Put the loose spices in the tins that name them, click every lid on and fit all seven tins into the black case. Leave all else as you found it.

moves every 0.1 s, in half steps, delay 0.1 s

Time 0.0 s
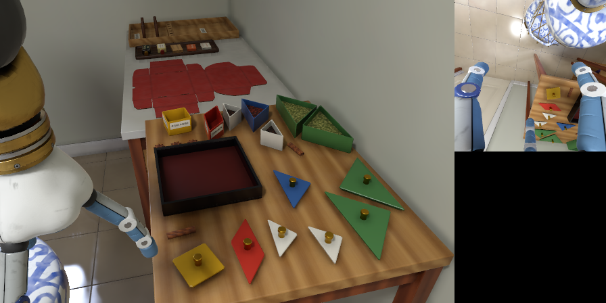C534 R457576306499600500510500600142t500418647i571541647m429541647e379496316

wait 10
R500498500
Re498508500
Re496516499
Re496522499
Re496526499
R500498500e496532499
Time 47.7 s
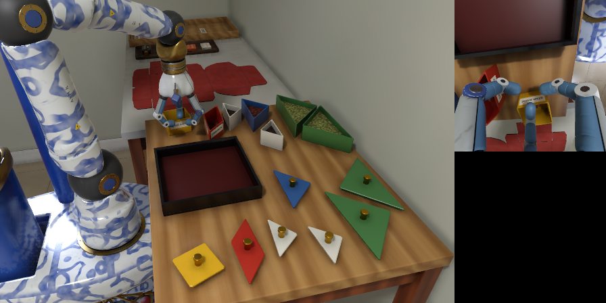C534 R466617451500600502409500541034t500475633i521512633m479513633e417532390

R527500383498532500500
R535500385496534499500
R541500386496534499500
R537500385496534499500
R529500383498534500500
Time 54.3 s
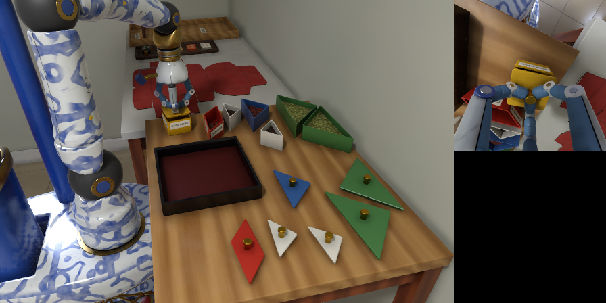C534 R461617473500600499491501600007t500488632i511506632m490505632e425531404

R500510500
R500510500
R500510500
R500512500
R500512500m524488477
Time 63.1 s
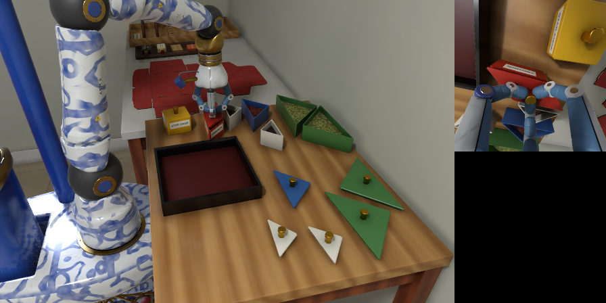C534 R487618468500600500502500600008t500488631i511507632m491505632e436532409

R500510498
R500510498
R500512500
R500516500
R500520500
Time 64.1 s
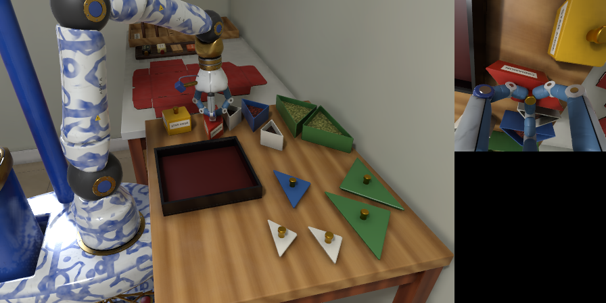C534 R487620468500600500502500600008t500488631i511506631m491505631e437532409

hold
hold
hold
hold
hold
hold
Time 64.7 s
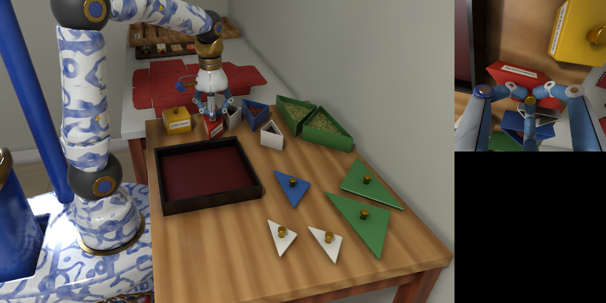C534 R487620468500600500502500600008t500488631i511506631m491505631e437532409

R500514498t500515490i479488482m520489482
R500508498t500507496i489494493m510494493
R500504498t500499500i499500500m501500500
R500502500i501500500m499500500
R500500500t500498500i502501500m498501500
R500494498t500497500i502501500m498501500
R500478498t500496500i503502500m497502500
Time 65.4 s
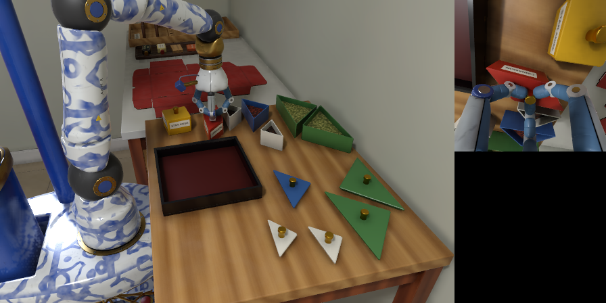C534 R487620468500600500502500600011t500486631i513507631m489506631e437532409

R501462496t500489501i508505500m490506500
R506464481t500490501i509505501m489507501
R514476458t500495501i506503501m493505501
R525488423500502500500i502501501
R535494395498504500500
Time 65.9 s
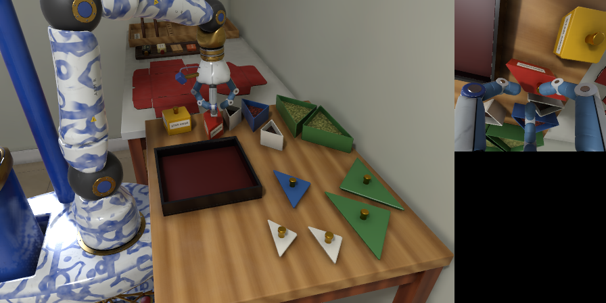C534 R489612461500600500502500600033t500475632i521512632m479512632e434531406

R540496381498508500500
R543498376498512500500
R543500374498512500500
R541502374498512500500
R541500374498512500500
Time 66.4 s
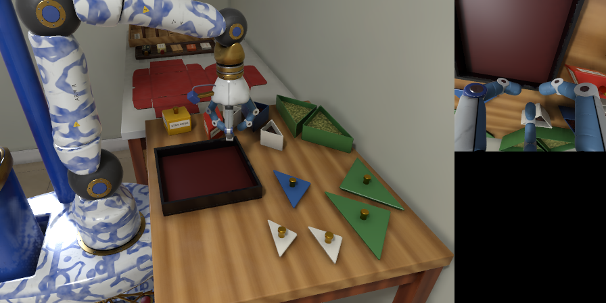C534 R500612429500600500511500599032t500476632i521512632m479512632e428530400

R543502374498512498500
R543506374498512498500
R543510374498514500500
R543518374498514500500
R543524376496512499500
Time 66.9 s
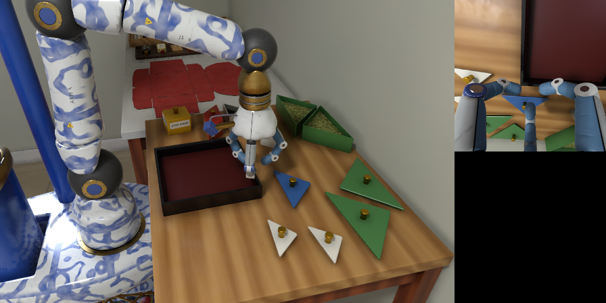C534 R512613396500600501522499597032t500476632i521512632m479512632e432531398

R540528379496508499500
R536532387
R530532412498502500500
R519528443
R510518471
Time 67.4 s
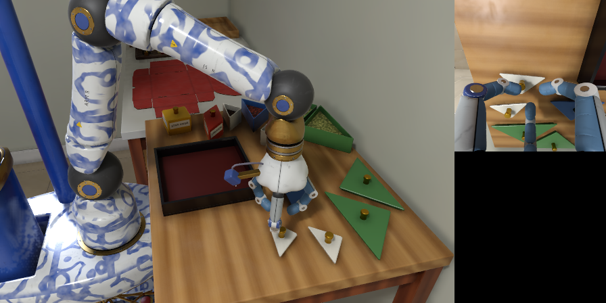C534 R521621369499600501527499596032t500476632i521512632m479512632e448533397

hold
hold
hold
R502512498t500506500i496498500m504498500
R503524496
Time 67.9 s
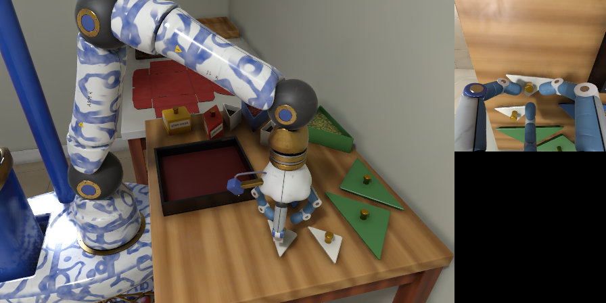C534 R522623366500600500527500596032t500476632i521512632m479512632e451534396

R503530496i496498500m504497500
R502530498t500503500i496498500m504497500
R500520500t500503500i496498500m504497500
R500510500t500503500i496498500m504498500
Rt500503500i496497500m504498500
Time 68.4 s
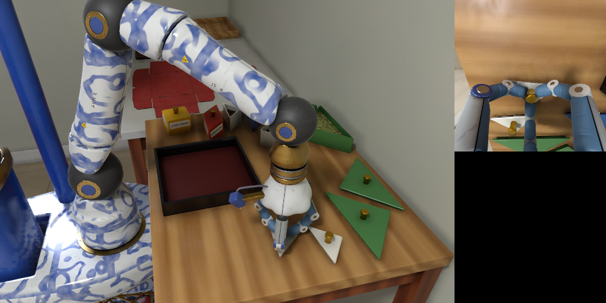C534 R522629366500600500527500596018t500483632i515509633m485508632e454535396

R500502500t500504500i496497500m504498500
Rt500504500i496498500m504498500
Rt500504500i501501500m504498500
Rt500502498i495497497m504497497
Rt500509493i486492489m513492489
R500500502t500515487i478487479m520488479
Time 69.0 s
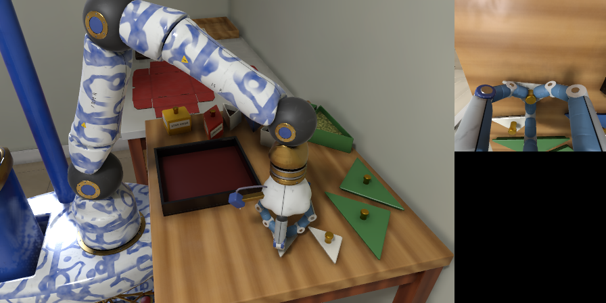C534 R522630366500600500527500596010t500488633i512507633m490507633e454535396

R498482512t500515488m520488480
R495464527t500514490i481488483m519489483
R490452561t500514489i480488482m519489482
R485448595m520489482
R482448615500498500500t500515488i479487480m521488480
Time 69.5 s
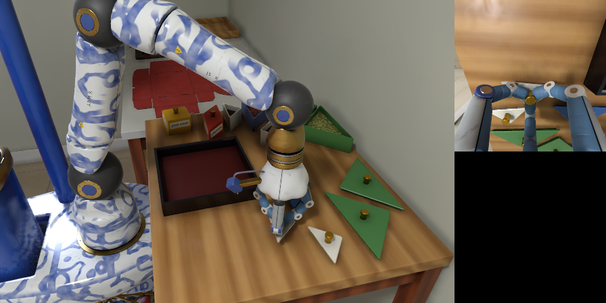C534 R521623373500600500527500596008t500488631i511506632m490506631e449533397

R482454621t500516487i478487478m522488478
R482462625502496500500
R480468624
R479474626502496500500
R481482629
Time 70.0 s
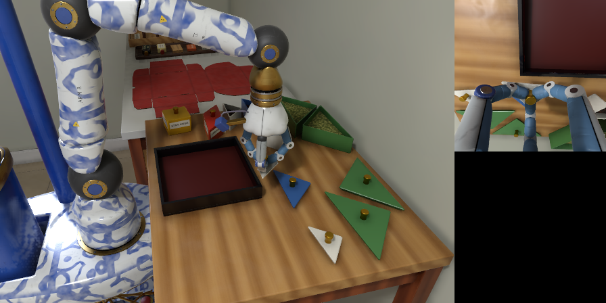C534 R516612404501600499525501597008t500488631i511506632m490506631e436531400

R480492631502496500500
R480498631
R480502631502496502500
R480504631
R480506631504496501500
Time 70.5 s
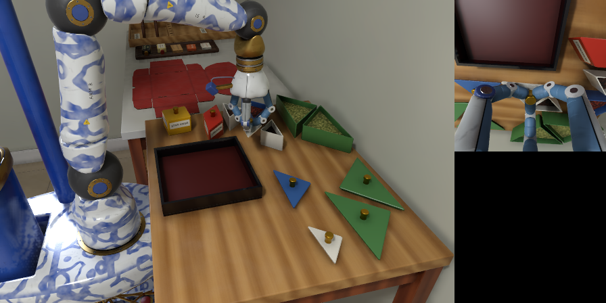C534 R510610439501600498522501598008t500488631i511506632m490506631e438531405

R479508628
R479510626502498500500
R481514619
R486518591
R492520560
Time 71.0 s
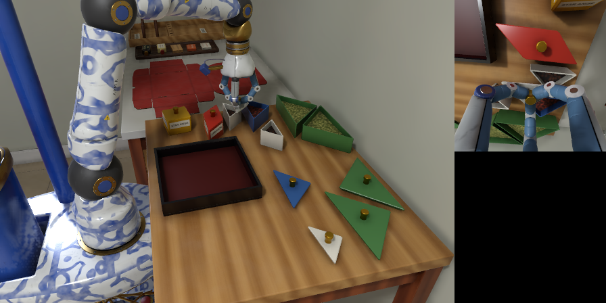C534 R504612472500600499520501598008t500488631i511506632m490506631e448535417

R496512530
hold
hold
hold
R493504496
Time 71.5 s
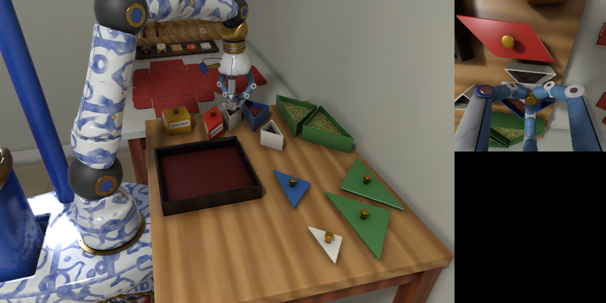C534 R503614480500600499520501598008t500488631i511506632m490506631e450537421

R483506493500502500500
R483508493
R489510496
R496510497
R500510500
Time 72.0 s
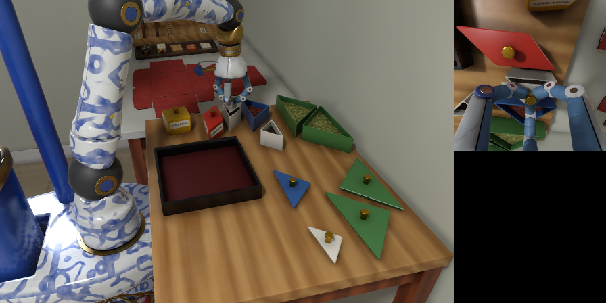C534 R500616479500600499521501598008t500488631i511506632m490506631e448536419

R500510500
R500510500
R500510498
R500510498
R500510500
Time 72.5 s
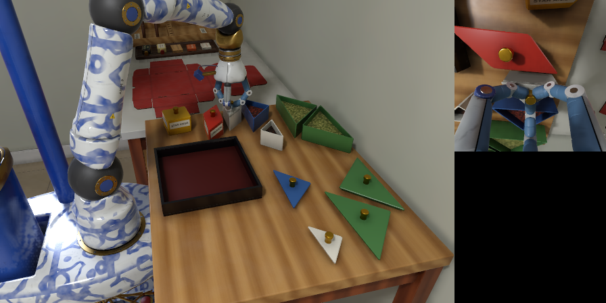C534 R500619479500600499521501598008t500488631i511506632m490506631e449536420

R500514500
R500520500
R500524500
R500524500
hold
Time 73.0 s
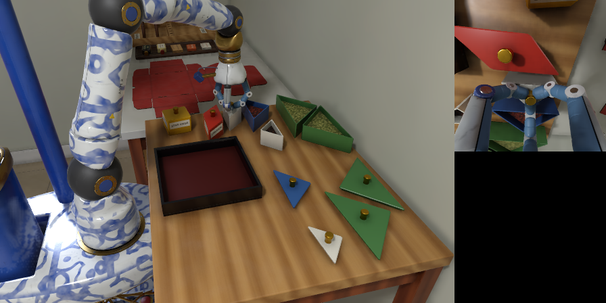C534 R500620479501600500521500598008t500488631i511506631m490506631e449536420

hold
R500516500t500509495i487493491m512493491
R500508500t500500501i499500500m501500500
R500506500t500499500i501500500m499500500
R500504500t500498500i501501500m499501500
R500500500t500497500i502501500m498501500
R500494500t500496501i503501501m497501501
R500478500t500489502i509505501m490505501
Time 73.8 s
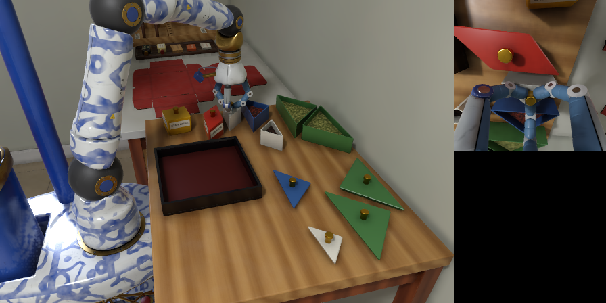C534 R500620479500600499521501598012t500486631i512507631m489507631e449536420

R500462500t500491501i508505501m491505501
R504458491t500494501i506503501
R515462476m497502501
R535476448
R551488418
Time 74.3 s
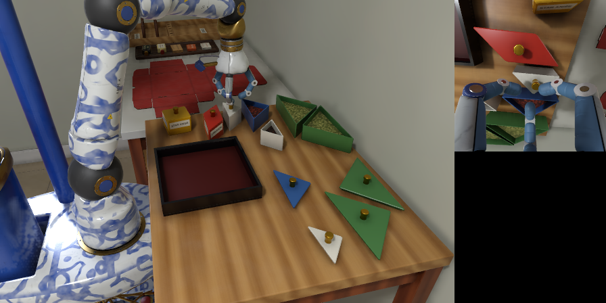C534 R502611475500600500521500598031t500476632i520512632m479512632e447535418

R560494402
R565498399
R565500397
R566500395
R566500395
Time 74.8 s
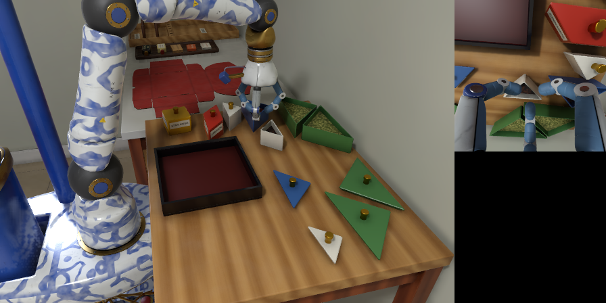C534 R519610449500600500521500598032t500476632i521511632m479512632e448534411

R565500397
R565500397
R563500396
R563502396
R563504396
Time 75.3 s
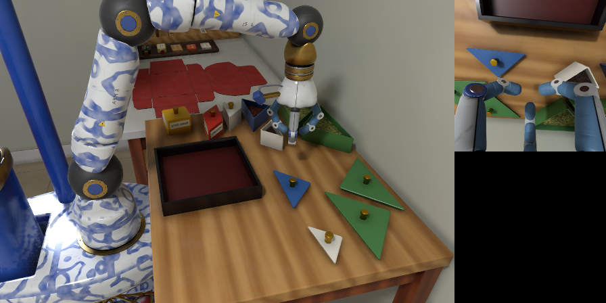C534 R537610421499600500521500598032t500476632i521511632m479512632e457536407

R563510398
R564516401498500498500
R565524399
R562530400
R559534406
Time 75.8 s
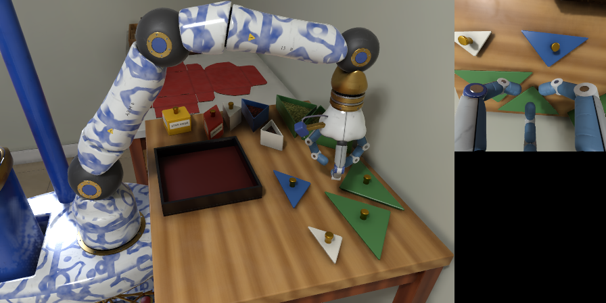C534 R554614394499600500521500598032t500476632i521511632m479512632e472544401

R554536413
R541534435
R526528460e528528491
R511516484e512512500
hold
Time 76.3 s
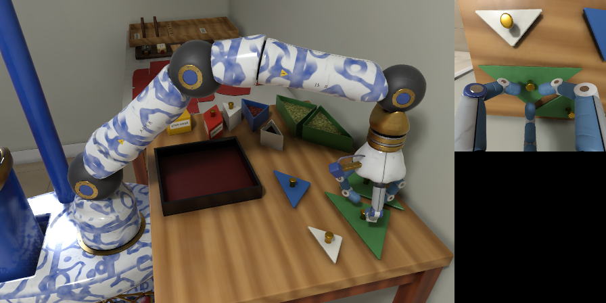C534 R566622376500600501521500598032t500476632i521511632m479512632e486555393

hold
R500498500
R500500500t500504500i498499500m502499500
R496510501t500506500i496498500m504498500
R493520503
R496528501t500504500i496498500m504498500
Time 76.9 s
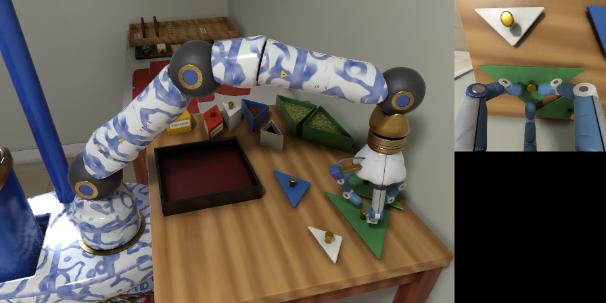C534 R565623376500600500521500598027t500479632i519511632m481511632e486555393

R500530500t500503500i496498500m504498500
R500522500t500503500m504498500
R500510500t500503500i496498500m504498500
Rt500504500i496498500m504497500
Rt500504500m504497500
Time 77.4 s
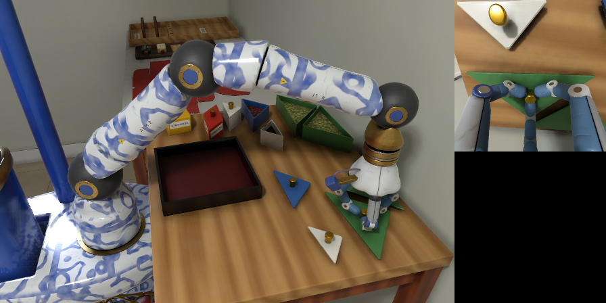C534 R565629377500600500521500598015t500485632i514508632m486508632e486555393

R500500500t500504500m504497500
Rt500500499m501500499
Rt500506495i490494493m510495492
Rt500513489i481489483m518490483
R500496502t500518486i477486477m523487477
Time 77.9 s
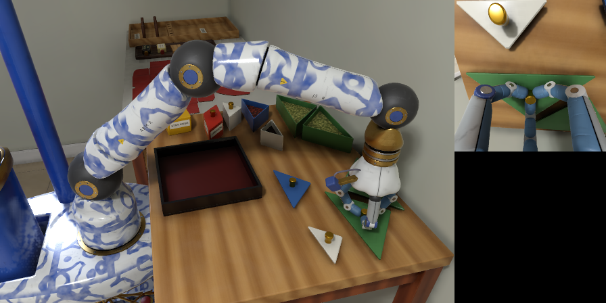C534 R565630377500600500521500598008t500488632i511506632m490506632e486555393

R498480512i478487479m522488479
R494464529
R491454566m522487479
R489450600500502500500i478486478
R485454619500504500500
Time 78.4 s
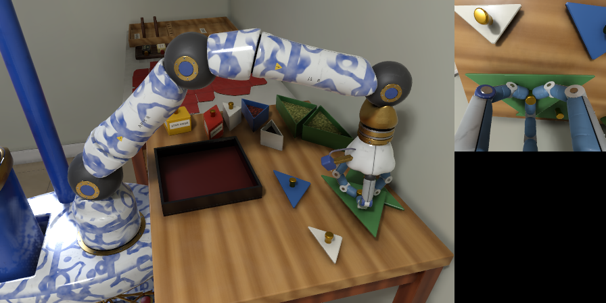C534 R564622387500600500521500598008t500489631i511507632m490506632e484553396

R484460625500506500500
R483466627502506500500
R483472629502506500500
R483480629502506500500
R482486631502506502500
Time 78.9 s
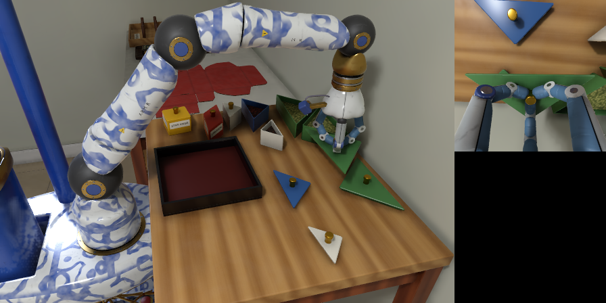C534 R559612421501600500526500596008t500489631i511507632m490506632e478549409

R483494629500506502500
R483498629500504500500
R482500631502504500500
R482500631502506500500
R483504629
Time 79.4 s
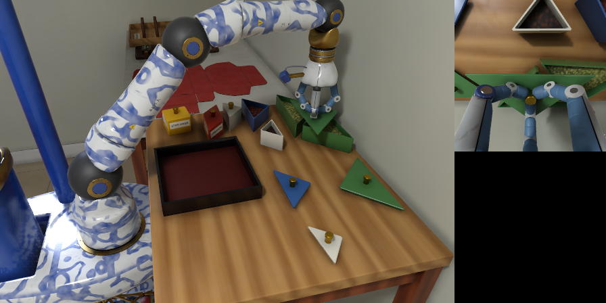C534 R554611456500600499531501595008t500489631i511507632m490506632e479553423

R485506619
R488510591
R492514560
R495510527
R498504510
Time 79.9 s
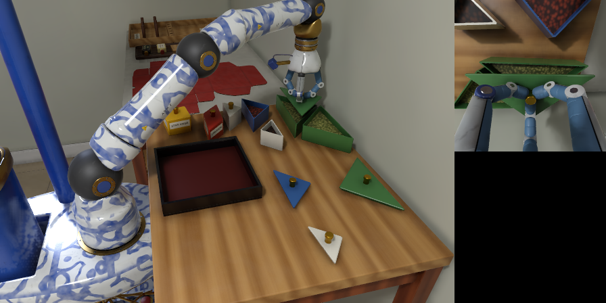C534 R550614480500600499533501595008t500489631i511507632m490506632e483564437

hold
hold
R494502497500504500500
R488504498
R488508498
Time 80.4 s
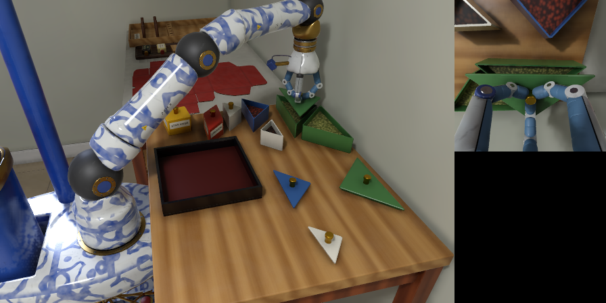C534 R549614481500600499534501594008t500489631i511507632m490506632e482564437

R492510498500502500500
R496510499
R498510500
R500510498
R500510498
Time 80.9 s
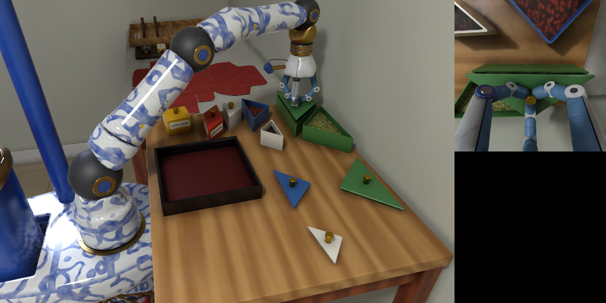C534 R548617480500600499535500594008t500489631i511507632m490506632e480561436

R500510500
R500510500
R500510500
R500512500
R500516500
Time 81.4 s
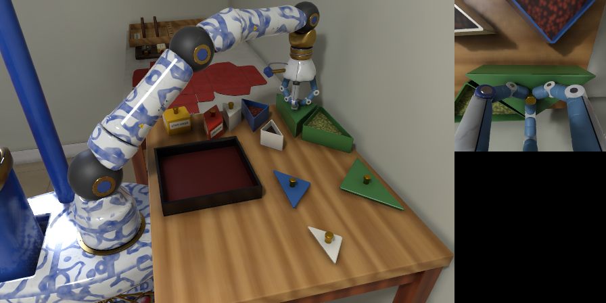C534 R548619480500600500535500594008t500489631i511507632m490506632e480561436

R500522500
hold
R502522500
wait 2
R502526500
R502528500
R502528500
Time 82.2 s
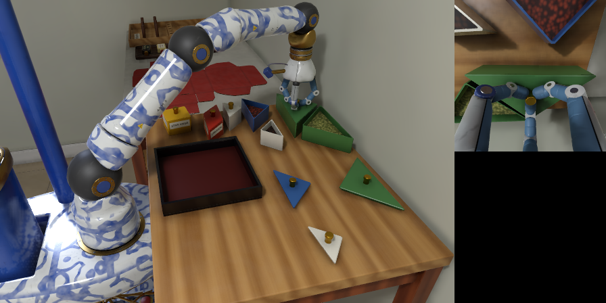C534 R548620480501600500535500594008t500489631i511507631m490506631e480560436

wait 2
R502520500t500509494i487492491m512493491
R502514500t500500501i499500500m501500500
R502510500t500499500i501500500m499500500
R502508500t500498500i501501500m499501500
R500504500t500497500i502501500m498501500
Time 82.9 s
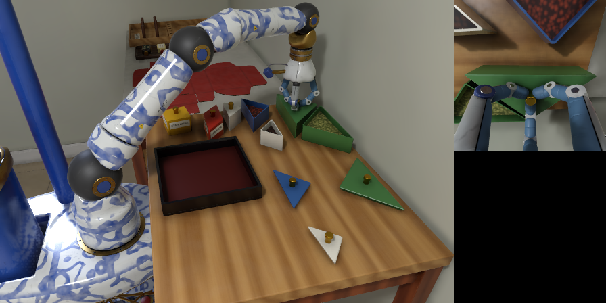C534 R548620480500600500535500594009t500488631i511507631m490506631e480561436

R500498500t500497501i503502501m497502501
R500482500t500489502i509505502m490506502
R500464498t500488502i510506502m489506502
R502454488t500493501i506503501m493504501
R509458473500502500500
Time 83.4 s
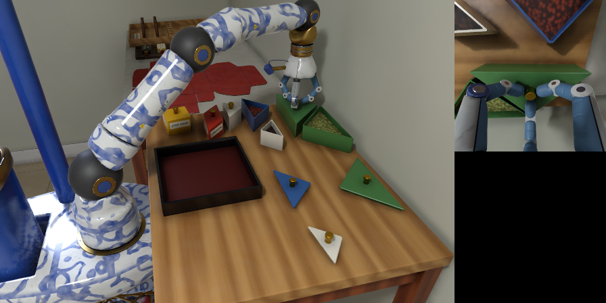C534 R548616480500600499535500594027t500478632i519511632m482511632e480561436

R522468441500510500500
R532478408500520500500
R538486391500530500500e502480458
R538494389500538500500e505486462
R538500389500540500500
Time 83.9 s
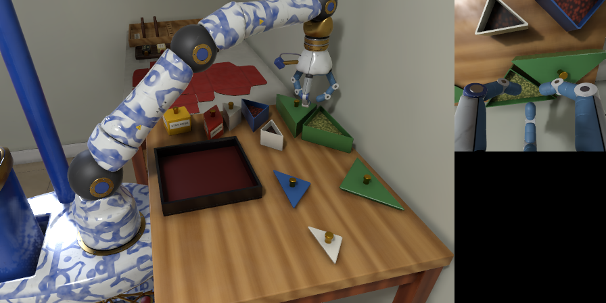C534 R555608462500600500548500588032t500476632i521512632m479512632e482558429

R538504389500540500500
R538510391500542500500
R537518393500542500500
R538526391500540500500
R537530393498538500500
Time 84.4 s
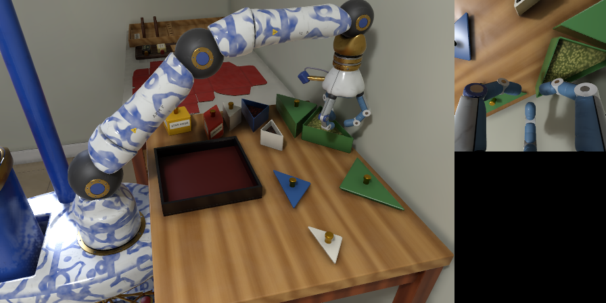C534 R565610433500600501577500563032t500476632i521512632m479512632e486558418

R537534395498532500500
R534538401500522500500
R525538423500512500500
R518532451
R509518477498500498500
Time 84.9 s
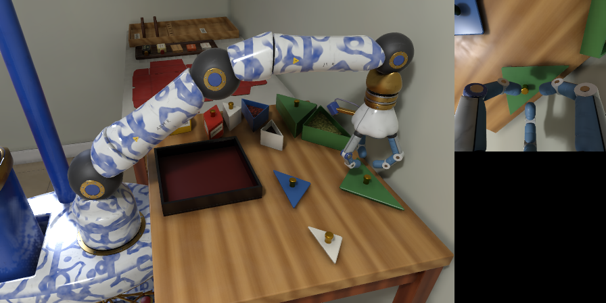C534 R574620407499600501591500542032t500476632i521512632m479512632e494564407

hold
hold
hold
R498510502t500504500i498499500m502499500
R496520501t500506500i496498500m504497500
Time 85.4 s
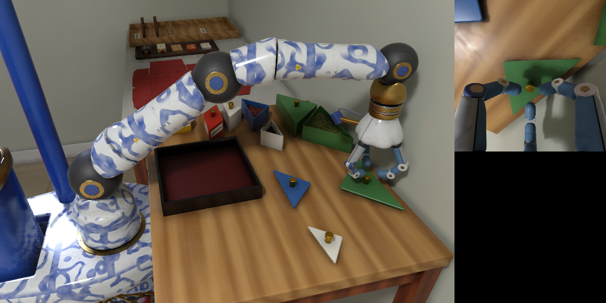C534 R575622404500600500591500542032t500476632i521512632m479512632e494565406

R496528501
R498528500t500504500i496498500m504497500
R500520500t500503500i496498500m504498500
R500512500t500503500i496498500m504498500
Rt500503500i496498500m504498500
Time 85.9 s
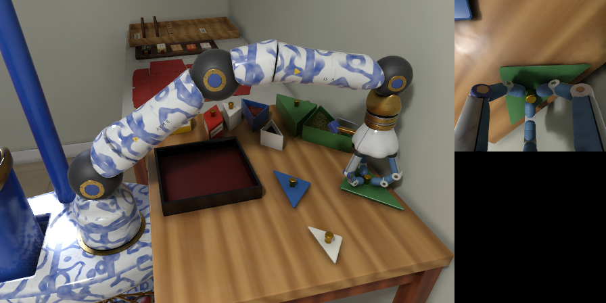C534 R575629404500600500591500542020t500483632i516510632m484509632e493564407

Rt500504500i496497500m504498500
Rt500504500i496497500m504498500
Rt500504500i496497500m504497500
Rt500502497i495497496m505497496
Rt500509492i486492488m514492487
